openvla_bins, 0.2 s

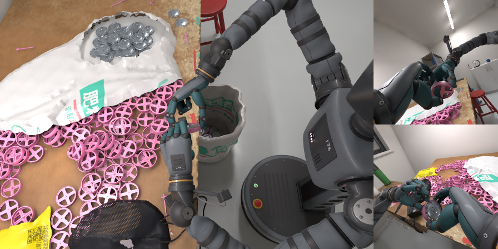R 4 2 688, 9 97 22, -100 8 4, 57, tips 15 9 124, 24 81 126, 6 82 125, -10 43 56, -22 42 50. L -1 8 669, 8 -59 80, 21 80 57, 15, tips 17 -26 106, 17 -68 108, 6 -43 74, -10 -40 66, -21 -39 59. Camera 1511, -6 -46 -88

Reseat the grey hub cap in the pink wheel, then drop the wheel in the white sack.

128 128 128 128 128 128 113 128 128 128 128 128 128 128 128 128 128 128 128 128 128 128 126 131 115 124 127 129 49 128 130 128 128 125 128 128 128 128 128 128 128 128 128 128
